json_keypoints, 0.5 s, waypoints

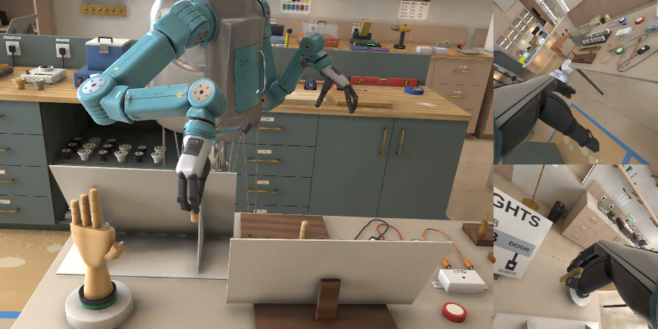R 250 -591 240, 1 1 -100, 7 -100 -1, 7, tips 15 35 124, 24 58 126, 6 55 125. L 370 176 277, 0 0 -100, -100 0 0, 96, tips 15 12 123, 21 -106 124, 4 -106 125. Base. Camera 645 -1321 686, -33 86 -39, 92 38 5
{"right": {"points": [249.4, -592.1, 359.9, 249.1, -577.5, 240.1, 250.9, -604.1, 239.8], "thumb": [14.8, 34.8, 124.0], "index": [24.2, 57.8, 125.6], "middle": [5.7, 55.1, 125.0]}, "left": {"points": [369.8, 176.5, 397.4, 311.8, 176.3, 277.5, 427.8, 176.3, 277.4], "thumb": [15.1, 12.0, 123.1], "index": [21.2, -105.7, 124.2], "middle": [4.1, -106.2, 125.3]}, "base": [0.0, 0.0, 0.000]}

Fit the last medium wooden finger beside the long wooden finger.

{"right": {"points": [160.4, -681.0, 387.3, 160.3, -670.7, 267.3, 159.5, -690.7, 267.2], "thumb": [16.4, 46.1, 120.4], "index": [22.1, 50.7, 122.4], "middle": [6.3, 51.2, 122.3]}, "left": {"points": [369.9, 176.3, 397.6, 311.8, 176.3, 277.6, 427.8, 176.3, 277.6]}, "base": [0.4, 0.5, 0.001]}
